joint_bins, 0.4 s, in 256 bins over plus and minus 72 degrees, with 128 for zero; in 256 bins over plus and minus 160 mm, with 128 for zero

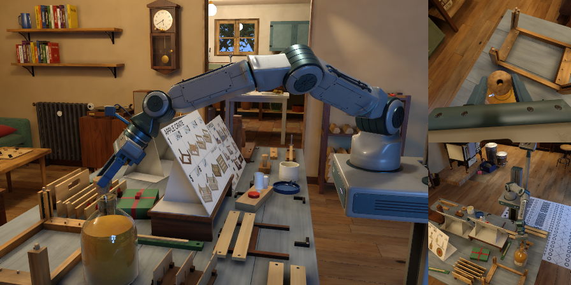R joints -49 64 -43 59 63 34 -34, 780 407 273, 56 32 -76, 50 -87 0, 43. Torso joints 603. Camera 344 1156 563, 20 -95 -23, -98 -21 0

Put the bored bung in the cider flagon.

128 127 128 129 128 128 127 76 128
